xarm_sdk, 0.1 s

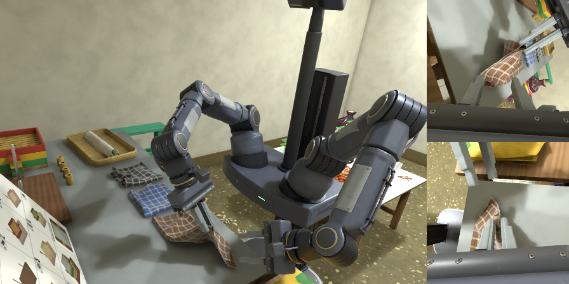R 522 190 899, -26 43 -87, 96 22 -19, 10. L 472 283 874, 26 -81 -53, -36 -59 72, 45. Base. Camera 904 676 1390, -57 -72 -39, -80 59 7
right.set_servo_cartesian([521.9, 190.3, 899.0, -167.9, -27.8, 97.1])
right.set_gripper_position(76)
left.set_servo_cartesian([471.8, 283.3, 874.1, 126.5, -26.4, -0.6])
left.set_gripper_position(346)
base.move(0.0, 0.0, 0.0)

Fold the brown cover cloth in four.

right.set_servo_cartesian([521.8, 190.3, 899.0, -167.9, -27.8, 97.1])
right.set_gripper_position(51)
left.set_servo_cartesian([473.6, 281.6, 874.2, 126.4, -26.4, -2.6])
